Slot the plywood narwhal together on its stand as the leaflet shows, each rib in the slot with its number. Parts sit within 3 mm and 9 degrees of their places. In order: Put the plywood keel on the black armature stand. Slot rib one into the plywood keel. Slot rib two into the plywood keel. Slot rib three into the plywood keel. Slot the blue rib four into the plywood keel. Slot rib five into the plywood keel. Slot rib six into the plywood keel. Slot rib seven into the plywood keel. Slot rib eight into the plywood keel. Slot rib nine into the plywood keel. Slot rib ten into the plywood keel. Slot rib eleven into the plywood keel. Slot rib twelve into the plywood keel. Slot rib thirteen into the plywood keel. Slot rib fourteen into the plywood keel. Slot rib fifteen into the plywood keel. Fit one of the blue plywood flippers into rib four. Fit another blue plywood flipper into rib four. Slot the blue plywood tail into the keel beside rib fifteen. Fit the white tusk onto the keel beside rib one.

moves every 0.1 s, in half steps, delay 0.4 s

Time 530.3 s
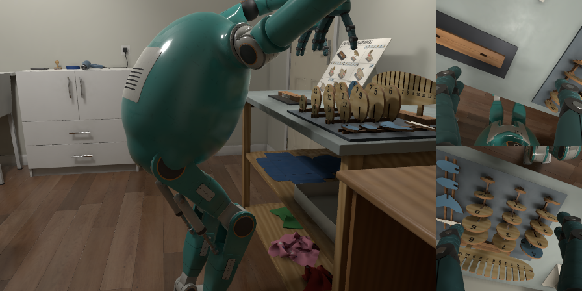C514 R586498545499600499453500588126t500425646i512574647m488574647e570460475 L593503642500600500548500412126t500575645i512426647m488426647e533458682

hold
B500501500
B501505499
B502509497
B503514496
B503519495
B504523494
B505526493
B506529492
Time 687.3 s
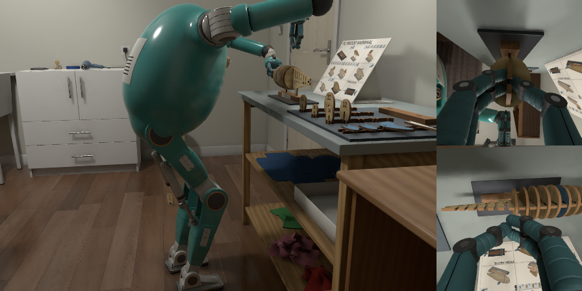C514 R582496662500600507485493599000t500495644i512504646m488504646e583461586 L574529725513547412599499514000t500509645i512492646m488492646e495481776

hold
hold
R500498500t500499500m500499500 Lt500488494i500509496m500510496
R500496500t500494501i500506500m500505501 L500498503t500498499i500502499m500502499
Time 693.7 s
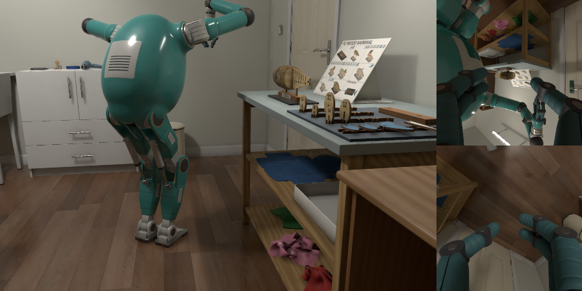C514 R485492833495600505423493563026t500478645i512521647m488521647e535458777 L385516860569546444564499577060t500539645i512462647m488462647e308463834

B507531529
B506529527
B506527526
B506526524
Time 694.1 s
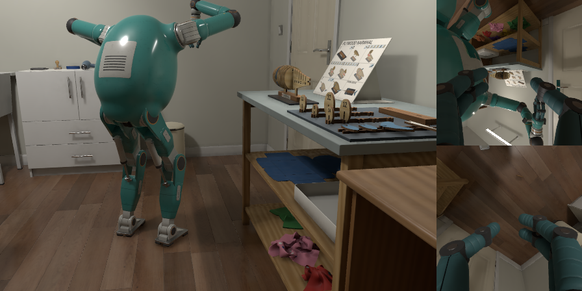C514 R459492851494600504416493554026t500478645i512521647m488521647e514458804 L357516867575546452555499584060t500539645i512462647m488462647e282463832

B505524523
B505522521
B505520519
B504518517
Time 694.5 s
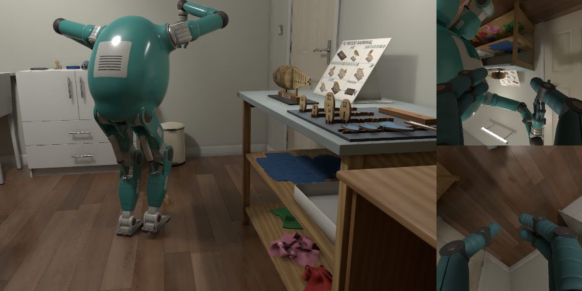C514 R440492862494600504412493547026t500478645i512521647m488521647e499458819 L337516870578546458548499588060t500539645i512462647m488462647e265463829

B503516515
B503514513
B503512511
B502509509
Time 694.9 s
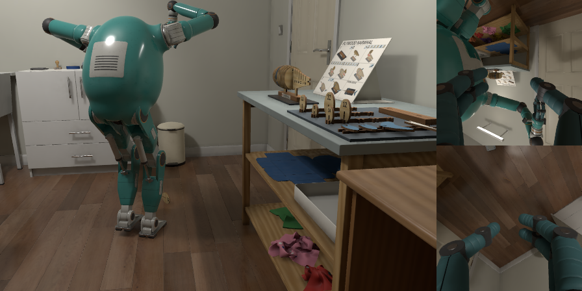C514 R425492870494600504409493542026t500478645i512521647m488521647e487458830 L321516871581546463542499591060t500539645i512462647m488462647e253463826

B502507507
B501505505
hold
hold
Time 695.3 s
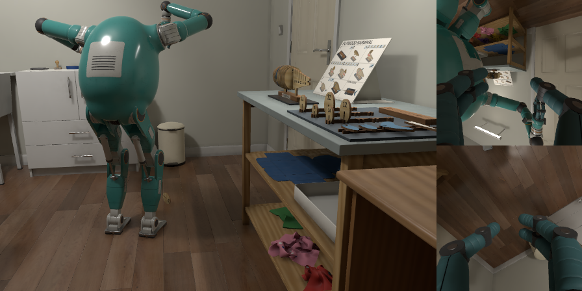C514 R415492874494600503408493538026t500478645i512521647m488521647e479458836 L311516872582546466539499592060t500539645i512462647m488462647e246463824

hold
hold
hold
hold
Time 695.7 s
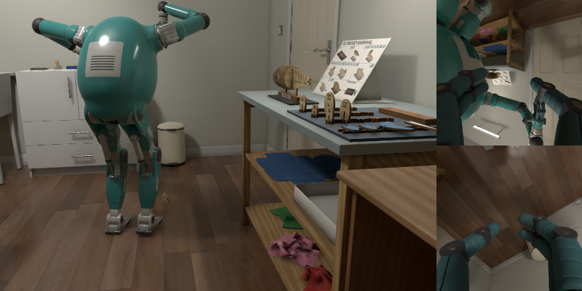C514 R412492875494600503407493537026t500478645i512521647m488521647e477458837 L308516871583546467538499593060t500539645i512462647m488462647e244463823

hold
hold
hold
hold
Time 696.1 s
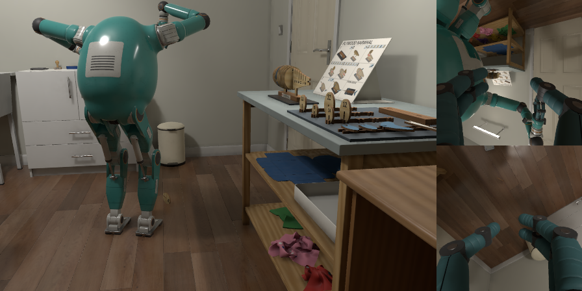C514 R412492875494600503407493537026t500478645i512521647m488521647e477458837 L309516871582546467538499593060t500539645i512462647m488462647e244463823

hold
hold
hold
hold
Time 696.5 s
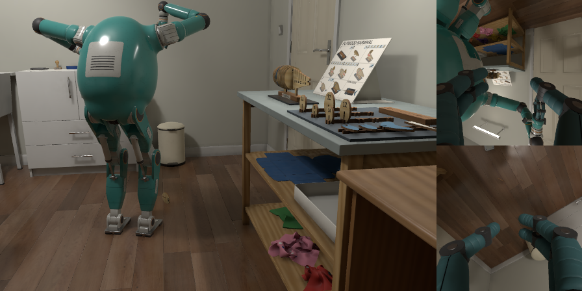C514 R412492875494600503407493537026t500478645i512521647m488521647e477458837 L309516871582546467538499593060t500539645i512462647m488462647e244463823

hold
hold
hold
hold
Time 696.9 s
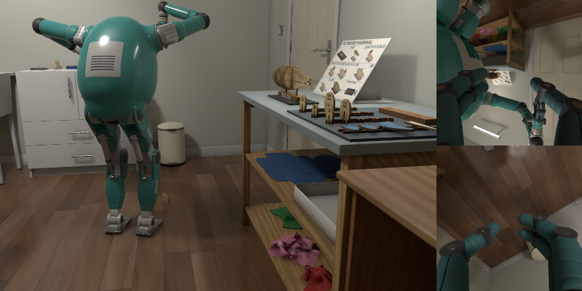C514 R412492875494600503407493537026t500478645i512521647m488521647e477458837 L309516871582546467538499593060t500539645i512462647m488462647e244463823

hold
hold
hold
hold
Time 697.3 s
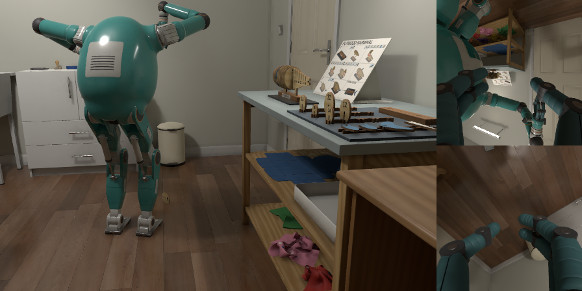C514 R412492875494600503407493537026t500478645i512521647m488521647e477458837 L309516871582546467538499593060t500539645i512462647m488462647e244463823

R500506500 L500504500
R500514500e499524508 L500514500e498514501
R501522502e498542514 L500524500e498524501
R501530502497500500500e497552517 L500530500497500500500e498530501
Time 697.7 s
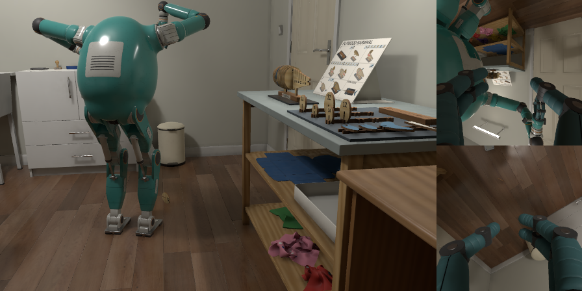C514 R412492875494600503407493537026t500478645i512521647m488521647e477458837 L309516871582546467538499593060t500539645i512462647m488462647e244463823

R500532500e499550516 L500530500e500532500
R500542500e501558514 L500540500e500538500
R500546500e501564514 L500546500e501542502
R500548500e501564514 L500550500e501542502
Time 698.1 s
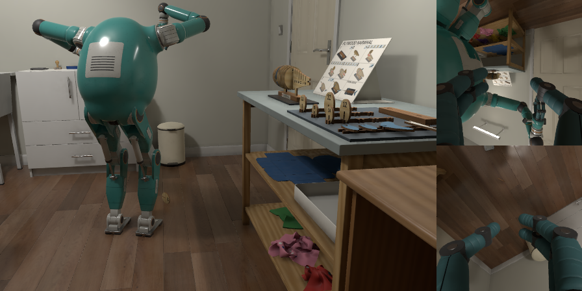C514 R412496875494600503408493537026t500478645i512521647m488521647e477465840 L309520871582546467538500593060t500539645i512462647m488462647e244468824

R499550498e499562513 L500550500e500540503
R499544498e500554510 L500544500e501536502
R500540500e500550510 L500538500e501534502
R501538502e500548510 L500538500e501534502
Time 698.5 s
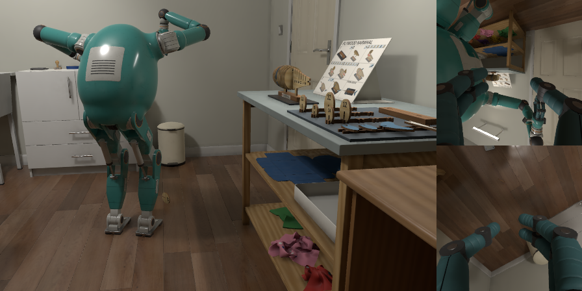C514 R412506875494600502408493537026t500478645i512521647m488521647e477479843 L309529871582546466538500593060t500539645i512462647m488462647e244477824

R500540500e500550510 L500542500e501534502
R500538500e500546507 L500538500e501532502
R500538500e500544507 L500536500e501530502
R500536500e500542507 L500536500e502528503
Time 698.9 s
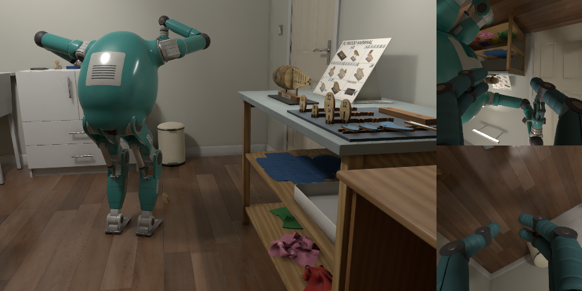C514 R412516875494600502407493537026t500478645i512521647m488521647e477490845 L309539871582546466538500593060t500539645i512462647m488462647e244485825

R500534500e500540507 L500534500e502526503
R500532500e500538507 L500532500e502526503
R500534500e500540507 L500534500e502528503
R500538500e501542509 L500538500e502528503
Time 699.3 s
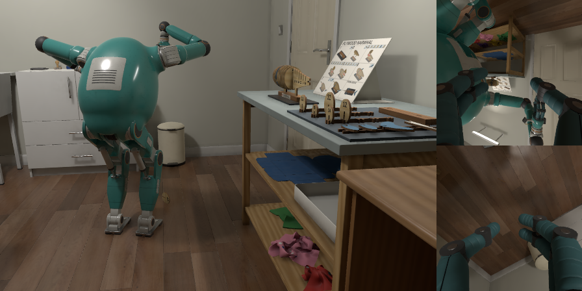C514 R412523875494600503407493537026t500478645i512521647m488521647e477498847 L309546871582546467538500593060t500539645i512462647m488462647e244490825

R498540501e501544509 L500540500e502530503
R500538500e500544510 L500538500e504530505
R500538500e500546510 L498538501e504530505
R501538502e500546510 L498538501e504528505
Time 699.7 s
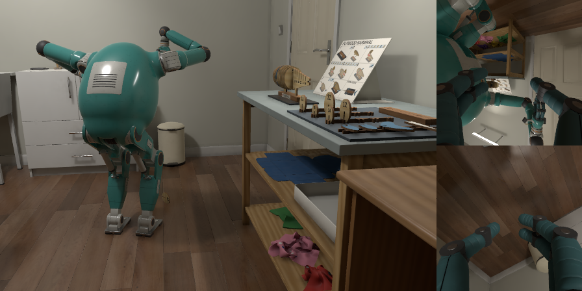C514 R412532875494600502407493537026t500478645i512521647m488521647e477509849 L309555871582546466538500593060t500539645i512462647m488462647e245497826

R500538500e501544509 L501538502e504526505
R500536500e501540509 L502536499e505526504
R500538500e501542512 L500538500e506528505
R500542500e501546512 L500540500e508528507
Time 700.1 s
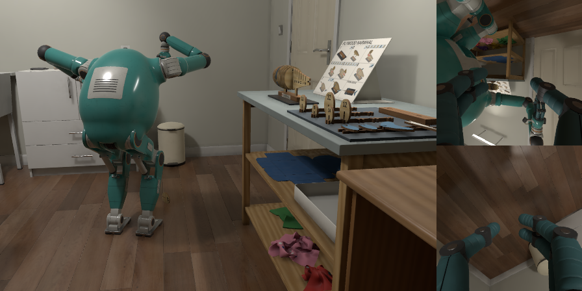C514 R412540875494600502408493537026t500478645i512521647m488521647e477519851 L309563872582546466538500593060t500539645i512462647m488462647e245504827

R501542502e503544510 L500542500e508528507
R501540502e503542510 L500540500e508528507
R500538500e504540512 L500540500e508528507
R500540500e504540512 L500540500e509526506
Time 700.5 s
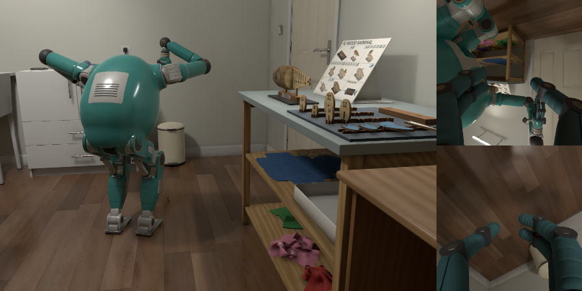C514 R412549875494600502407493537026t500478645i512521647m488521647e478528853 L309572872582546467538500593060t500539645i512462647m488462647e247510828

R499540498e504542512 L500540500e510528507
R499540498e502542513 L500540500e510526507
R500538500e504540512 L500538500e510526507
R500538500e504540512 L500538500e510526507
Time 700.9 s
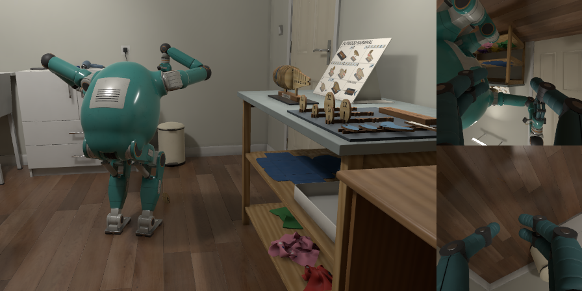C514 R412556876494600503408493537026t500478645i512521647m488521647e478535855 L309579872582546467537500593060t500539645i512462647m488462647e248514829

R500536500e502538513 L499536498e512524506
R500530500e502536513 L499530498e514522505
R499522498501500502500e499530513 L500522500502502499500e514516502
R499514498e500518507 L502514499e508510501
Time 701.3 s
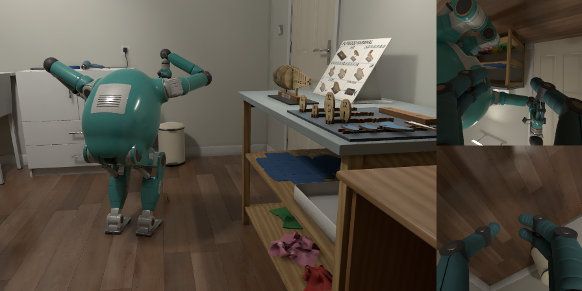C514 R412566875494600503407493537026t500478645i512521647m488521647e479546858 L309589872582546467537500593060t500539645i512462647m488462647e251521831

Re501506502 L500508497500500500500
R500502497
hold
hold
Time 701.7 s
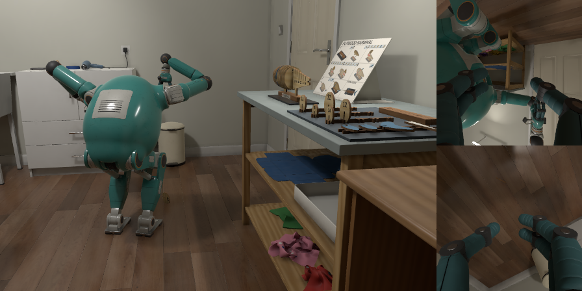C514 R412572875493600503408492537026t500478645i512521647m488521647e479552861 L309595872582546467538499593060t500539645i512462647m488462647e253525832

hold
hold
hold
hold
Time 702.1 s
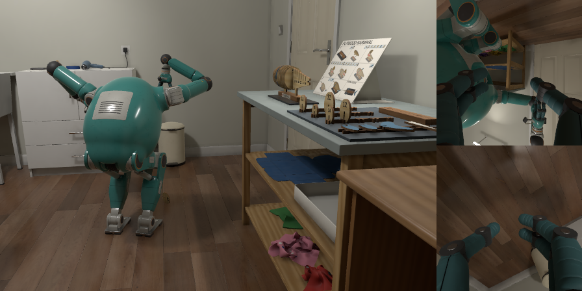C514 R412572875493600503408492537026t500478645i512521647m488521647e479552860 L309595871582546467538499593060t500539645i512462647m488462647e253525832

L500500500
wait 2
R500504500
R502518496500506503500e516506491
R503538490499516508500e533518481
R508568484497526517500e556540464
R511592477497534522500
R513600473496538525500
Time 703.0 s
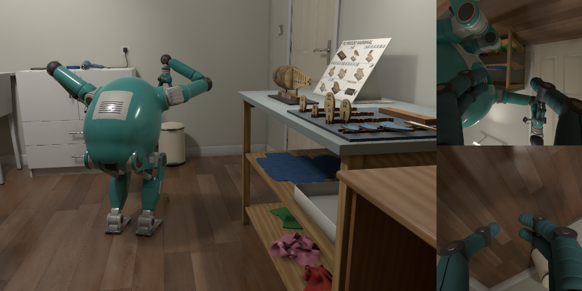C514 R412574875492600503408492539026t500478645i512521647m488521647e481553860 L309595871582546467538499593060t500539645i512462647m488462647e253525832

R513602473497538527500
R513602473497538527500
R513602473496538525500
R511604475494538526500
